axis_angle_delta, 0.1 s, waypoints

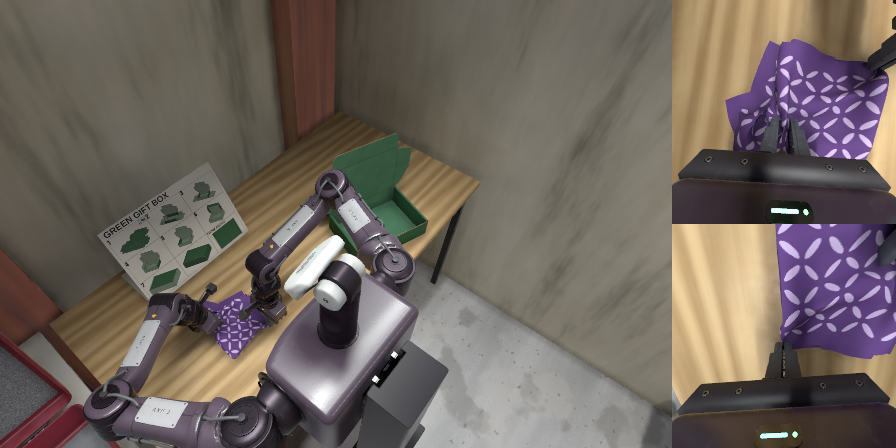R 381 -75 806, 0 6 -100, 100 1 0, 2. L 508 33 812, 5 -39 -92, -100 -2 -4, 15. Base. Camera -177 302 2073, 40 -50 -77, -77 -64 1

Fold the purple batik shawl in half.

right position: 0.0 0.0 0.1; rotation: -0.99 0.11 -0.07 0.3; gripper: 0.0
left position: 0.0 0.0 0.9; rotation: 0.88 0.38 0.29 0.4; gripper: 3.2
base: 0.0 0.0 0.0
